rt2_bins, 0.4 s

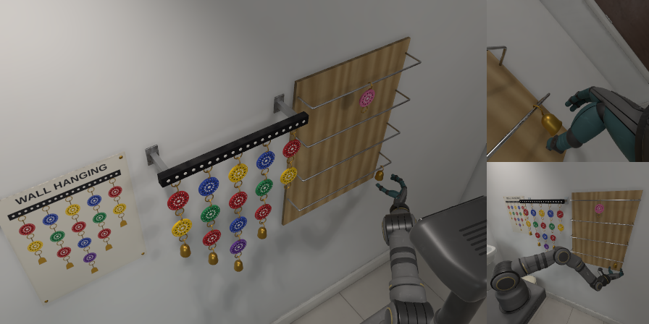R 542 -459 894, 100 1 0, 1 -100 1, 62, tips 13 2 105, 18 76 105, 3 76 105. Base. Camera -203 653 2167, 60 -40 -69, -55 -84 1

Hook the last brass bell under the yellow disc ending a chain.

0 146 128 127 129 129 128 108 128 130 128 128 126 128 128 127 128 128 128 128
